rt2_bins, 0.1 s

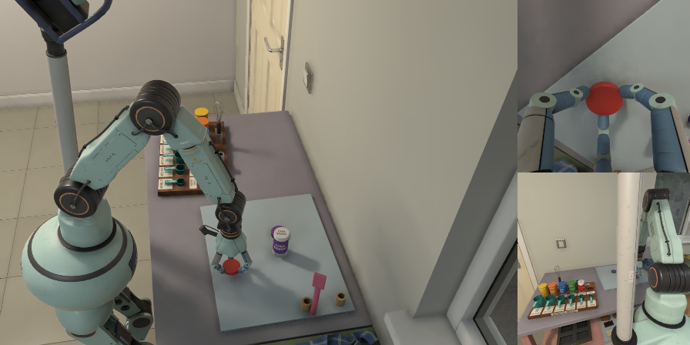R 380 -131 55, 1 -1 -100, 91 42 0, 46, tips 0 -30 145, 28 17 146, -27 15 146. Base. Camera 223 -1117 1344, 17 72 -67, 98 -19 4

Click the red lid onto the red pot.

0 127 144 136 129 128 138 198 128 128 128 128 128 128 128 128 128 128 128 128
